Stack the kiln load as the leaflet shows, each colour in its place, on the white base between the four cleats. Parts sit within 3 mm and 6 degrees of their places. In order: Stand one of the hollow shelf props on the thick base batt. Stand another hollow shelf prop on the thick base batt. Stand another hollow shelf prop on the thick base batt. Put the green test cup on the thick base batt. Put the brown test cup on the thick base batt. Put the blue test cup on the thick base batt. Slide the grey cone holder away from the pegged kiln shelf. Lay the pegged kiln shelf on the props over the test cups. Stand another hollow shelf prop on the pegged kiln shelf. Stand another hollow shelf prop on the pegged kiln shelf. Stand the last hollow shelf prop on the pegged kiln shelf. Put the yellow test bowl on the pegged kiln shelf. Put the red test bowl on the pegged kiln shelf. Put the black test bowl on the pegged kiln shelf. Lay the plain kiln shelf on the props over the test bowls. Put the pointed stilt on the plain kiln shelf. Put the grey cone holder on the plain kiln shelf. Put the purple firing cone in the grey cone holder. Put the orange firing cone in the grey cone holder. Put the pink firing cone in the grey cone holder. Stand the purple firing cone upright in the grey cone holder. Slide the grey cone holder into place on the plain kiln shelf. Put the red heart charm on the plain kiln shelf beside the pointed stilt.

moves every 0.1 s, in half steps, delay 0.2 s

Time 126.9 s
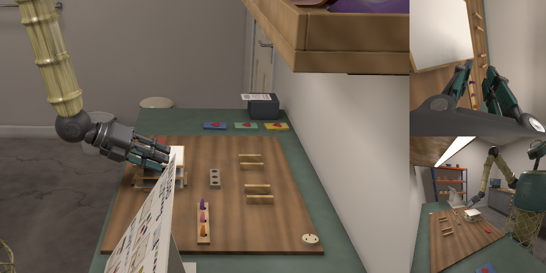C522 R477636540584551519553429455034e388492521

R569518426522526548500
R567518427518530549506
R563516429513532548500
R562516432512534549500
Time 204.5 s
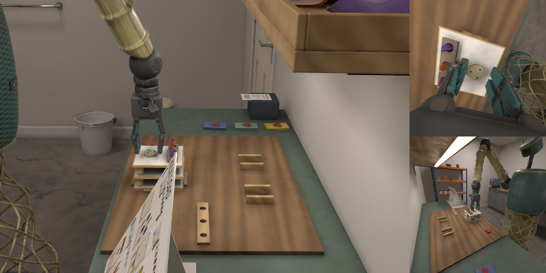C522 R464636568500600500400500497050e414478523

hold
R498512500
R498522500
R498518500
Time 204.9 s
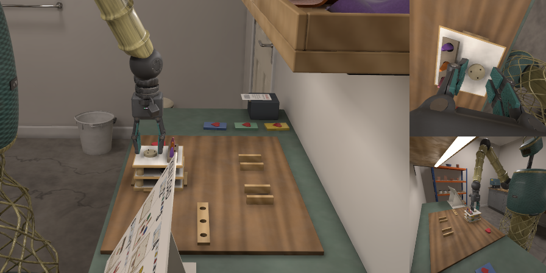C522 R463637568500600500400500497050e414478524

R496506501
hold
R496500501
R498500500
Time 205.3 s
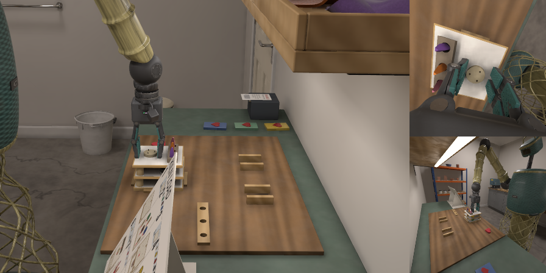C522 R463639569500600500400500497050e416479526

hold
hold
R498500500
hold
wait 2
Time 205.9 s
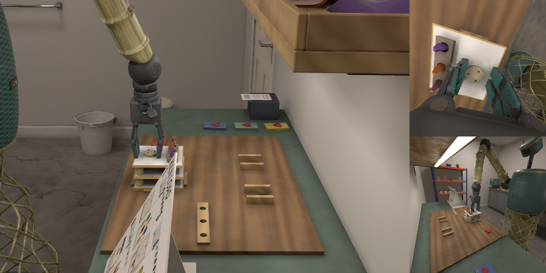C522 R463639568500600500400500497050e416479526

hold
R502484501e492496485
R505466505500496500500e482490475
R504450516500480500500e476488469
R501446531500464500500e478492466
R502462545500450500500e496504472
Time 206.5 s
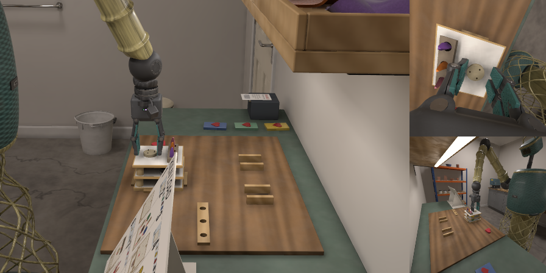C522 R463634569500600500400500494050e412477522

R502486551500442500500e514518482
R502504551500440500500e529526491
R502512551500440500500e534532496
R502516551500440500500e537534502
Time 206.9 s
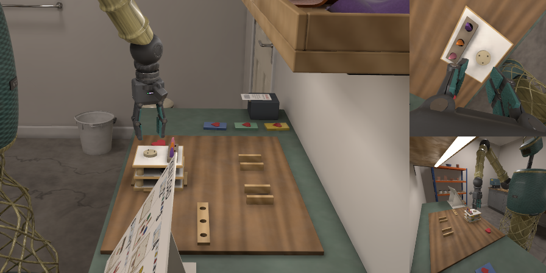C522 R463628579500600500410500457050e414480518

R502518551500440500506e538536503
R502520553500440500500e538536505
R502520551500440500500e539538507
R502520551500440500500e537538510
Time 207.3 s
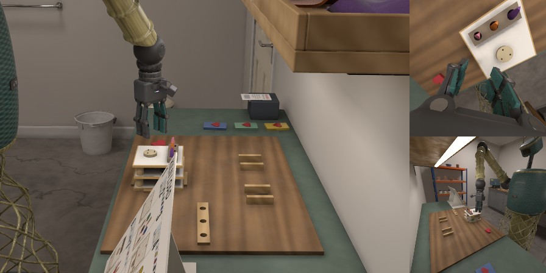C522 R464631590500600500438500422055e422487519

R502520551502440500500e538538512
R500520551502440500500e536538514
R500520551500440500500e535538517
R502520551500440500500e535540518
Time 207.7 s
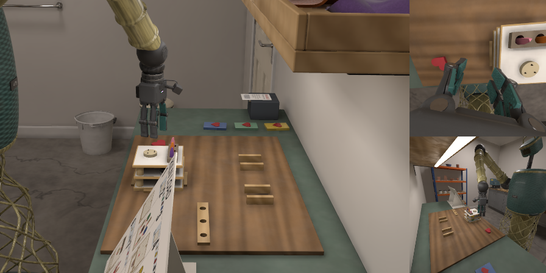C522 R464636600500600500478500402056e430495522

R502520553500440500500e533540519
R502520553502440500500e531540519
R502520551502440500500e531542519
R501520549500440498500e530540524
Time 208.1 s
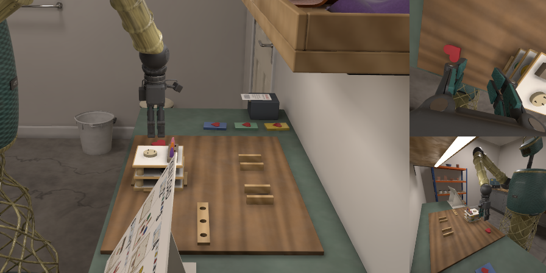C522 R465640612500600500523500403056e438504526

R500522551500440498500
R501522549500442500500
R502524543500448500500
R501524529502466500500e520532516
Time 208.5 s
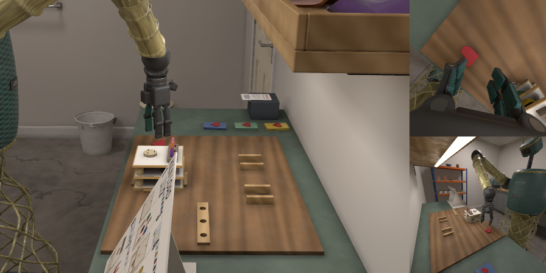C522 R465645623500600500564500423056e444512532

R499520515502482500500e514524507
R499514506
R500506502500498500500
hold
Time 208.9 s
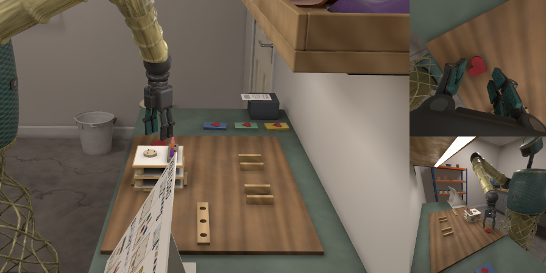C522 R465649628500600500579500439056e447517535

R500500500
hold
hold
hold
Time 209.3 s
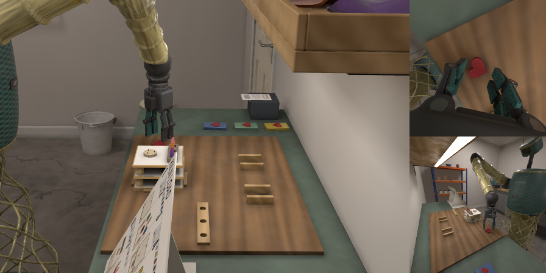C522 R465650628500600500580500439056e447517535

R500516502
R502530501500502500500
R502536501
R502530501e510520508
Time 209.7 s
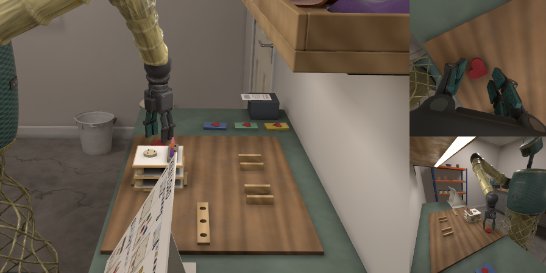C522 R465653628500600500579500439056e448519537

R500520502
hold
R498502500
R498500500500500500481
